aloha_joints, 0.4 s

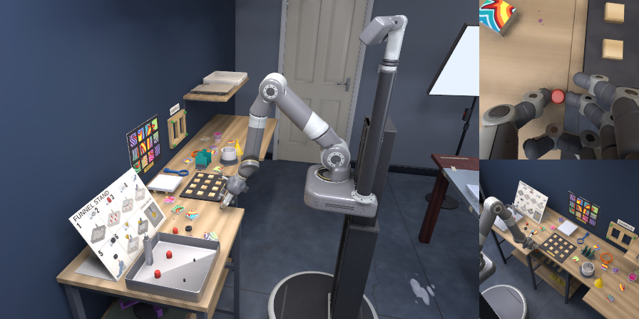R joints -4 40 -10 131 -21 -24 117, 569 -23 26, 47 4 -88, 9 -100 0, 18, tips 0 -23 177, 30 29 178, 0 18 176, -30 -25 119. Torso joints 815. Base. Camera 150 1334 951, 22 -88 -43, -97 -25 1
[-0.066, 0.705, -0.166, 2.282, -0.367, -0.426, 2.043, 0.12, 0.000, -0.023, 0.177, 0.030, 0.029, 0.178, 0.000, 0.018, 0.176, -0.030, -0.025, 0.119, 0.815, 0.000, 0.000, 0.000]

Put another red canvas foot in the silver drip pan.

[-0.064, 0.691, -0.163, 2.286, -0.373, -0.413, 2.041, 0.02, 0.000, -0.010, 0.171, 0.030, 0.029, 0.179, 0.000, 0.006, 0.172, -0.030, -0.025, 0.120, 0.815, 0.000, 0.000, 0.000]
